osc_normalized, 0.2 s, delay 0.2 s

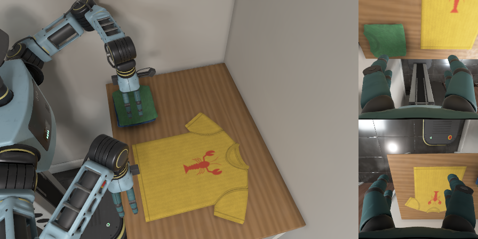R 337 -284 272, 0 0 -100, 0 100 0, 112, tips 19 -66 131, 19 66 131, -19 66 131, -19 -66 131. L 408 34 281, 0 0 -100, 0 -100 0, 112, tips 19 66 131, 19 -66 131, -19 -66 131, -19 66 131. Base. Camera 412 -601 1033, 15 56 -82, 97 -25 1

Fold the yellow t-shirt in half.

[0.017, -0.034, -0.014, 0.011, 0.005, 0.000, -1.00, 0.000, 0.000, 0.000, 0.000, 0.000, 0.000, 0.000, 0.000, 0.000, 0.000, 0.000, 0.000, 0.017, -0.034, -0.005, 0.011, 0.005, 0.000, -1.00, 0.000, 0.000, 0.000, 0.000, 0.000, 0.000, 0.000, 0.000, 0.000, 0.000, 0.000, 0.000, 0.120, -0.218, 0.059]
